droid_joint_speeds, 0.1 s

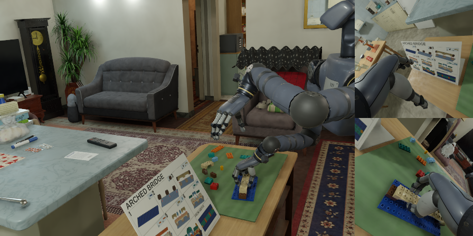R joints 1 12 -40 111 -23 -81 57, 447 -91 56, 5 -1 -100, 97 -25 6, 26, tips 14 26 124, 24 66 125, 6 67 124, -10 43 56, -22 42 51. L joints 95 41 -81 118 61 -105 95, 531 162 395, 0 0 -100, -91 -42 0, 96, tips 15 12 123, 21 -106 124, 4 -106 125, -13 -107 122, -28 -104 102. Torso joints 728. Base. Camera 628 1285 792, 7 -96 -29, -100 -5 -6

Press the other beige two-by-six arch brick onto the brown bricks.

[-0.01, 0.00, 0.00, 0.03, -0.01, -0.02, 0.00, 0.87, -0.009, -0.090, 0.020, 0.008, 0.043, 0.010, 0.001, 0.043, 0.011, 0.000, 0.000, 0.000, 0.000, 0.000, 0.000, 0.00, 0.01, 0.00, 0.02, 0.00, -0.01, 0.01, 0.00, 0.000, 0.000, 0.000, 0.000, 0.000, 0.000, 0.000, 0.000, 0.000, 0.000, 0.000, 0.000, 0.000, 0.000, 0.000, 0.000, 0.000, 0.000, 0.00]
